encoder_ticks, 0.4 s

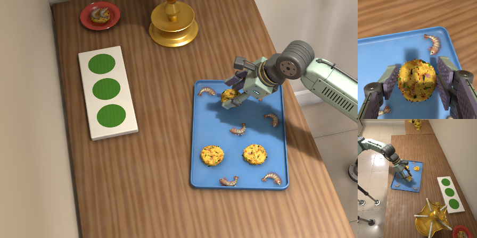R joints -90 82 78 129 -85 -68 159, 687 101 890, 53 -28 -80, -34 -93 10, 53. Torso joints 617. Base. Camera 827 1063 2106, 0 -59 -81, -100 5 -4
1025,2986,2930,3513,1081,1275,3862,53,617,0,0,2048

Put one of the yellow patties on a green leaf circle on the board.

1028,2991,2921,3510,1072,1270,3861,51,617,0,0,2048
